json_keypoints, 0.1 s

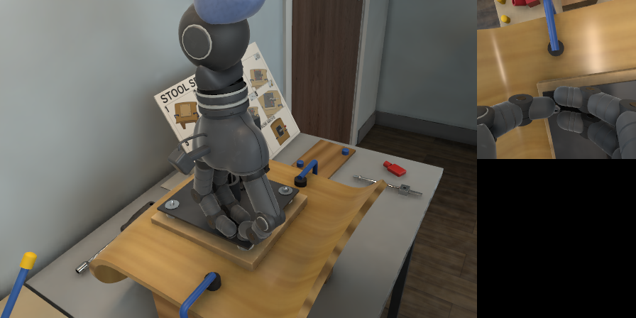R 499 -514 238, -2 11 -99, 43 -90 -11, 0, tips 0 -13 160, 15 6 159, -15 12 161. Base. Camera 601 -107 625, -21 -81 -54, -95 29 -7
{"arm": {"points": [501.6, -527.2, 357.6, 495.1, -504.7, 239.5, 503.7, -522.7, 237.3], "thumb": [0.0, -13.0, 159.8], "index": [15.2, 6.5, 158.9], "middle": [-15.2, 11.6, 160.7]}, "base": [0.0, 0.0, 0.000]}

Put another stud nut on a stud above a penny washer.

{"arm": {"points": [501.0, -527.1, 356.5, 494.5, -504.5, 238.3, 503.0, -522.5, 236.1], "thumb": [0.0, -8.7, 157.2], "index": [15.2, 6.2, 158.9], "middle": [-15.2, 6.2, 157.8]}}
